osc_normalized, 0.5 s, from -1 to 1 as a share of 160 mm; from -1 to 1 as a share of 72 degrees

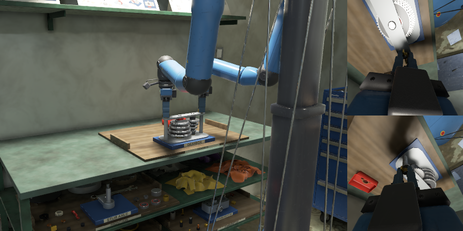R 462 -83 154, 0 0 -100, -86 51 0, 15. L 462 124 155, 0 0 -100, -86 51 0, 15. Base. Camera -763 936 483, 80 -56 -22, -57 -82 1

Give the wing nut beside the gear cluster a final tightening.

[0.000, 0.000, 0.000, 0.000, -0.001, 0.001, -0.04, 0.006, -0.004, 0.000, 0.000, 0.000, 0.003, -0.07, 0.000, 0.000, 0.000]
